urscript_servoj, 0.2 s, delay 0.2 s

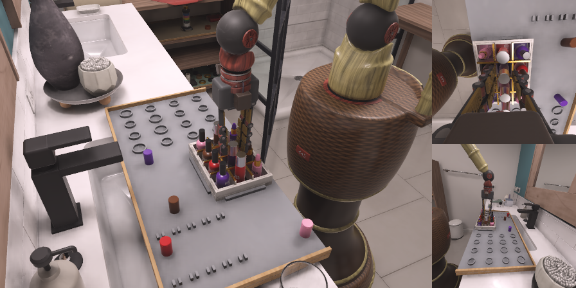R joints -5 1 35 104 0 40 -77, 496 39 115, 0 0 -100, 99 -15 0, 35. Torso joints 249. Base. Camera 874 585 648, -40 -67 -63, -86 52 0
servoj([-0.0804, 0.0105, 0.6178, 1.8176, 0.0032, 0.6952, -1.3471])
rq_move(187)
set_torso([0.249])
set_base([0.000, 0.000, 0.0000])

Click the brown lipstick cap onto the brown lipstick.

servoj([-0.0756, 0.0117, 0.6182, 1.8169, 0.0034, 0.6944, -1.3521])
set_base([0.000, 0.000, 0.0001])
